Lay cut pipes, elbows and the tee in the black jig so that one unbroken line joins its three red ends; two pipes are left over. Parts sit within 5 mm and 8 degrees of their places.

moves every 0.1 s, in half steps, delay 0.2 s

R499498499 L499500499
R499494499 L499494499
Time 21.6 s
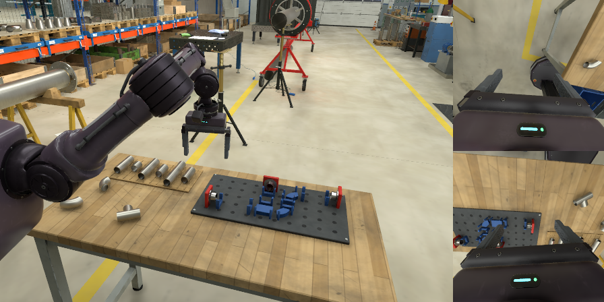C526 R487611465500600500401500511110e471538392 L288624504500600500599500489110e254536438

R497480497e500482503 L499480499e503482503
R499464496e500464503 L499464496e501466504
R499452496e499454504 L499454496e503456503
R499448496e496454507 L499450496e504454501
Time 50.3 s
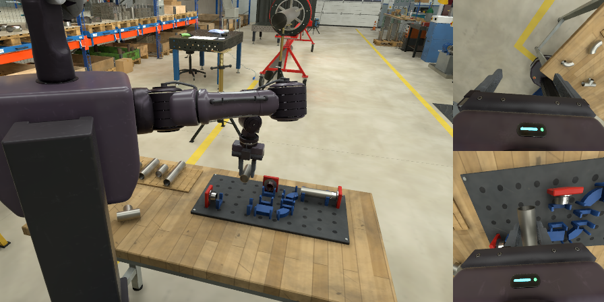C526 R528654508500600500596500473033e538558440 L304604483500600500595500532110e301516410

R557522469
R526530483
R507520493
R500504497
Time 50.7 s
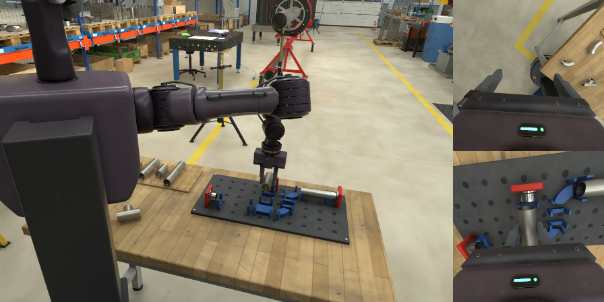C526 R542659501500600500596500473033e538555435 L304604483500600500595500532110e301515410

hold
hold
hold
hold
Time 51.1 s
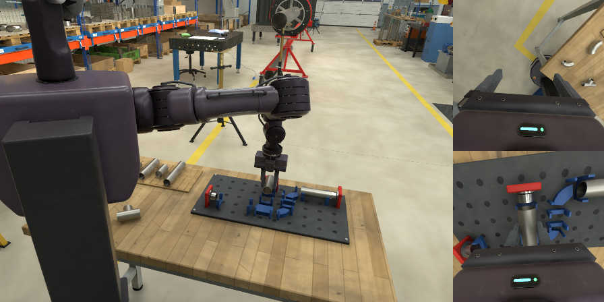C526 R542660501500600500596500473033e538555435 L303604483500600500595500532110e301515410

hold
R496496499
hold
hold
hold
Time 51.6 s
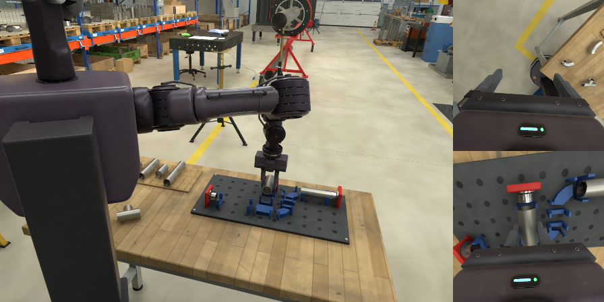C526 R542659501500600500596500473033e538555435 L304604484500600500595500532110e301515410

R499508499500498500500
R499520499
R499530499
R500534500
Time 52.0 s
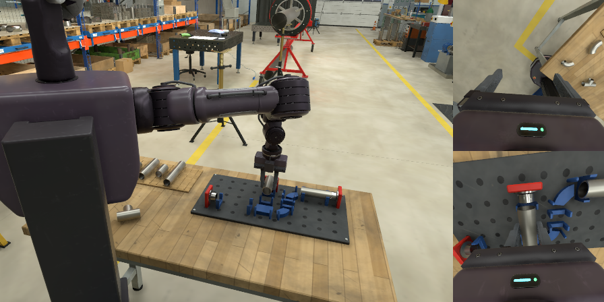C526 R542662501500600500597500474033e538556437 L304604483500600500595500532110e301515410

R500530500
R500526500500500500513
R499516499
hold
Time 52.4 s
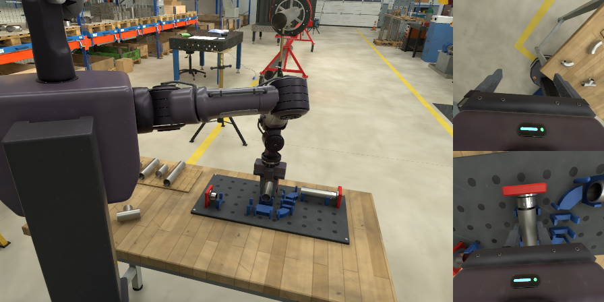C526 R542669502500600500597500474033e538557441 L304604484500600500595500532110e301515410

hold
R500498497
hold
hold
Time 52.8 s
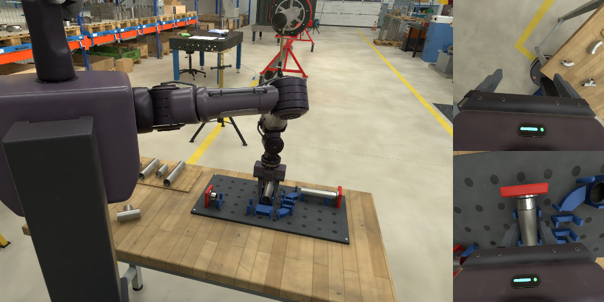C526 R542670502500600500597500474046e538557441 L303604483500600500595500532110e301515410

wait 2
R499470499e500502486
R494440500
R469424508
R439424521500500500504
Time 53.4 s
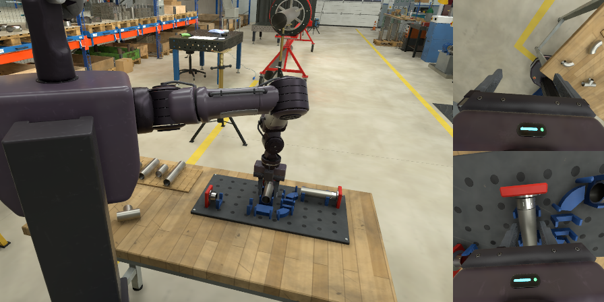C526 R542666502500600500597500474046e538557438 L304604484500600500595500532110e301516410

R412452536
R391484546
R381500550
R382500548
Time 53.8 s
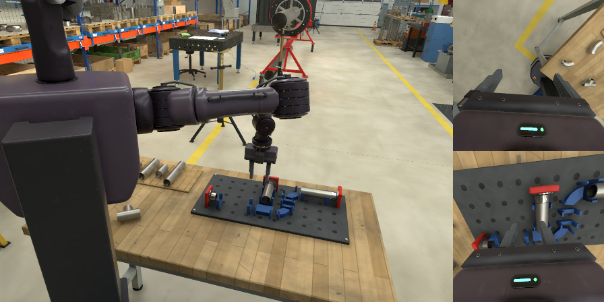C526 R530654507500600500597500474046e538556439 L303604483500600500595500532110e301516410

R384498547
R384498544500502500500
R382498546
R382498548
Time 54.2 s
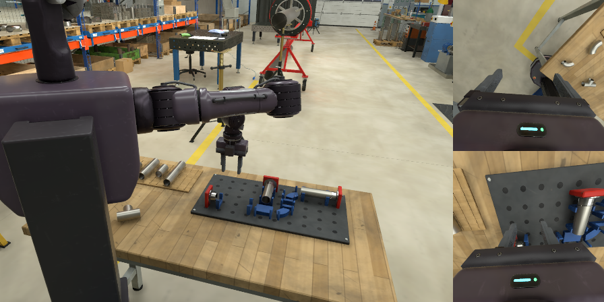C526 R501654519500600500596500474050e536564461 L304604484500600500595500532110e301516410

R382498548
R384498547e440526598
R385498546e428510598
R384498544e417496595
